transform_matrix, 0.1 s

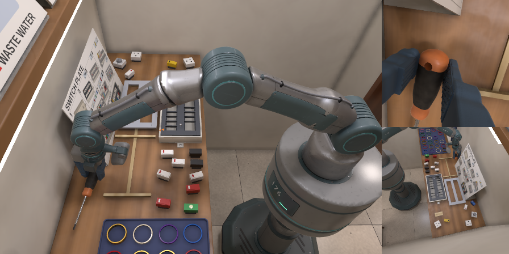R 711 -280 911, 6 -9 -99, -84 53 -10, 33. Base. Camera 666 271 1731, -29 -58 -76, -91 42 4
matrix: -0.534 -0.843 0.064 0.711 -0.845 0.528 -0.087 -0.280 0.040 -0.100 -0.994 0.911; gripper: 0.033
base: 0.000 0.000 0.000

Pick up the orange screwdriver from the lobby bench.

matrix: -0.523 -0.852 0.017 0.709 -0.846 0.516 -0.138 -0.281 0.109 -0.087 -0.990 0.972; gripper: 0.000
